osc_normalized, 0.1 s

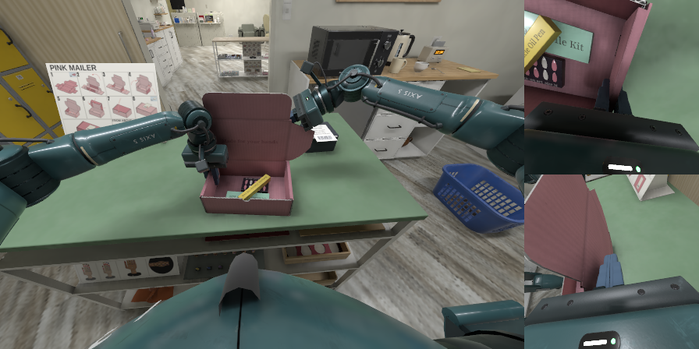R 542 -77 1047, 10 84 -53, 99 -10 4, 0. L 498 111 896, 1 0 -100, 11 99 0, 9. Base. Head -5 44. Camera 111 -7 1289, 71 -6 -70, -9 -100 0

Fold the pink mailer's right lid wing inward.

[-0.008, 0.001, 0.001, 0.000, 0.000, 0.000, 0.99, 0.000, 0.000, 0.000, 0.000, 0.000, 0.000, 1.00, 0.000, 0.000, 0.000, 0.000, 0.000]
